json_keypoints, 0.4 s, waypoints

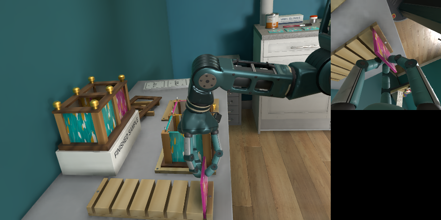R 129 332 109, -37 9 -92, -92 -18 35, 9, tips 0 -11 153, 14 8 153, -11 6 153. Base. Camera -408 473 525, 91 -12 -40, -18 -98 -11
{"arm": {"points": [173.7, 320.9, 220.4, 142.8, 334.3, 104.3, 115.7, 328.9, 114.6], "thumb": [0.0, -11.2, 153.2], "index": [13.5, 7.8, 153.2], "middle": [-10.6, 6.1, 152.9]}, "base": [0.0, 0.0, 0.000]}

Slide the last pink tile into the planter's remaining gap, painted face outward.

{"arm": {"points": [173.7, 321.1, 221.1, 138.4, 333.5, 106.6, 120.0, 329.8, 113.6], "thumb": [0.0, -7.3, 150.3], "index": [7.3, 4.3, 149.9], "middle": [-1.6, 1.0, 149.3]}}
